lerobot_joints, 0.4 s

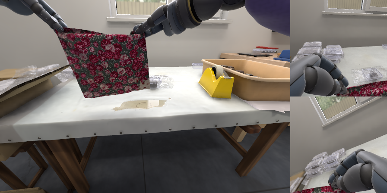R joints 70 34 -59 114 27 -54 119, 597 -27 1012, 27 88 -40, 96 -29 -1, 0, tips 18 40 106, 26 42 107, 7 42 107. L joints 125 55 -113 108 78 -34 86, 606 181 1023, 9 -65 -75, -99 -14 0, 0, tips 16 -36 107, 26 -42 107, 7 -42 108. Torso joints 248. Head -6 27. Camera 262 -8 991, 88 -9 -46, -10 -100 0
{"right_j1.pos": 70.4, "right_j2.pos": 33.5, "right_j3.pos": -58.8, "right_j4.pos": 114.3, "right_j5.pos": 27.1, "right_j6.pos": -54.0, "right_j7.pos": 119.0, "right_grip.pos": 0, "right_thumb_x.pos": 17.7, "right_thumb_y.pos": 39.6, "right_thumb_z.pos": 105.7, "right_index_x.pos": 26.3, "right_index_y.pos": 41.9, "right_index_z.pos": 107.4, "right_middle_x.pos": 7.2, "right_middle_y.pos": 41.9, "right_middle_z.pos": 107.5, "left_j1.pos": 125.0, "left_j2.pos": 54.6, "left_j3.pos": -112.9, "left_j4.pos": 107.6, "left_j5.pos": 78.4, "left_j6.pos": -33.7, "left_j7.pos": 85.7, "left_grip.pos": 0, "left_thumb_x.pos": 16.5, "left_thumb_y.pos": -35.8, "left_thumb_z.pos": 106.7, "left_index_x.pos": 26.3, "left_index_y.pos": -42.1, "left_index_z.pos": 107.5, "left_middle_x.pos": 7.2, "left_middle_y.pos": -42.1, "left_middle_z.pos": 107.5, "t1.pos": 247.7, "pan.pos": -5.6, "tilt.pos": 27.5}

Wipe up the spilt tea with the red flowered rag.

{"right_j1.pos": 71.0, "right_j2.pos": 33.9, "right_j3.pos": -59.4, "right_j4.pos": 114.5, "right_j5.pos": 26.7, "right_j6.pos": -53.4, "right_j7.pos": 120.3, "right_grip.pos": 0, "right_thumb_x.pos": 21.8, "right_thumb_y.pos": 72.4, "right_thumb_z.pos": 86.2, "right_index_x.pos": 26.3, "right_index_y.pos": 18.5, "right_index_z.pos": 90.9, "right_middle_x.pos": 7.2, "right_middle_y.pos": 27.6, "right_middle_z.pos": 98.9, "left_j1.pos": 125.9, "left_j2.pos": 54.5, "left_j3.pos": -113.4, "left_j4.pos": 107.6, "left_j5.pos": 78.9, "left_j6.pos": -33.4, "left_j7.pos": 86.0, "left_grip.pos": 0, "left_thumb_x.pos": 22.1, "left_thumb_y.pos": -73.7, "left_thumb_z.pos": 86.2, "left_index_x.pos": 26.3, "left_index_y.pos": -18.1, "left_index_z.pos": 91.0, "left_middle_x.pos": 7.2, "left_middle_y.pos": -27.1, "left_middle_z.pos": 99.0, "t1.pos": 246.9, "pan.pos": -5.6, "tilt.pos": 27.5}
